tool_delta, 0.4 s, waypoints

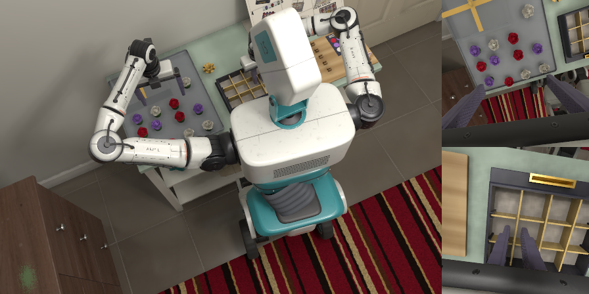R 3 1425 908, 0 100 0, -92 0 -39, 22. L -331 1191 711, 0 100 0, 97 0 24, 128. Base. Camera 1461, -10 92 39, 99 11 0

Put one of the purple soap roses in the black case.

R501497460500500499500 B500500500
